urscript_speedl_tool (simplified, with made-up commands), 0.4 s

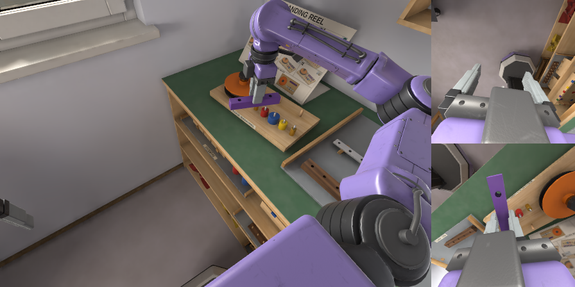R 125 408 501, 0 100 0, -19 0 98, 25. L -431 434 104, 0 100 0, 85 0 52, 94. Base. Head -31 52. Camera 1382, 0 79 61, 100 0 0

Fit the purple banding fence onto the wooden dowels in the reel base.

right: speedl(in_tool([-0.002, -0.001, 0.000, 0.00, 0.00, 0.00]), a=5)
right: rq_move(255)
left: speedl(in_tool([0.001, 0.003, 0.000, 0.00, 0.00, 0.00]), a=5)
left: rq_move(0)
set_base([-0.001, 0.000, -0.402])
set_head([0.00, 0.00])
